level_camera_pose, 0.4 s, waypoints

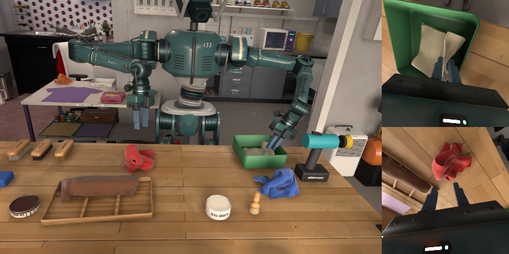R -168 433 918, 0 98 -18, 48 15 87, 39. L 386 556 1010, -40 91 -4, 91 41 10, 14. Base. Camera 604, 2 43 90, 100 -6 0
R458608479500598482548515587039 L597639502460591496591541510014 B500500500

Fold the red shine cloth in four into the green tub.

L599632503462593496592538511020
